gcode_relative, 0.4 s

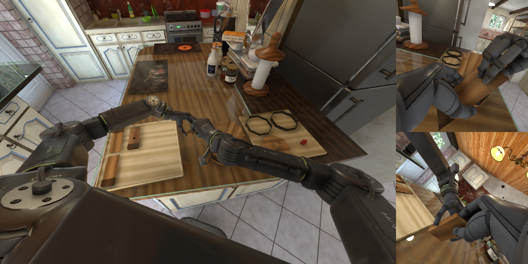R 450 141 178, 40 42 -82, 49 66 57, 5, tips 13 28 104, 20 45 105, 5 45 105, -8 34 54, -18 33 49. L 474 167 138, -49 -66 -57, -78 62 -6, 49, tips 13 -8 104, 18 -69 105, 3 -69 105, -12 -70 102, -23 -66 92. Base. Head 18 52. Camera 126 25 611, 58 19 -79, 31 -95 0

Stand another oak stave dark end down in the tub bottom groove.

T1 G91 G1 X0.0 Y0.0 Z0.0 A0.0 B0.0 C0.0 S0.0
T1 M100 (thumb) 0.1 2.3 0.0
T1 M100 (index) -0.2 -3.1 -0.8
T1 M100 (middle) 0.3 -2.6 -0.7
T1 M100 (ring) 0.1 -0.8 -2.4
T1 M100 (little) -0.5 -0.2 -1.5
T2 G91 G1 X0.0 Y0.0 Z0.0 A0.0 B0.0 C0.0 S51.2
T2 M100 (thumb) -0.9 14.1 1.0
T2 M100 (index) 0.2 -8.4 -0.1
T2 M100 (middle) -0.2 -4.0 0.1
T2 M100 (ring) 0.1 -2.5 0.1
T2 M100 (little) 0.0 -2.1 0.0
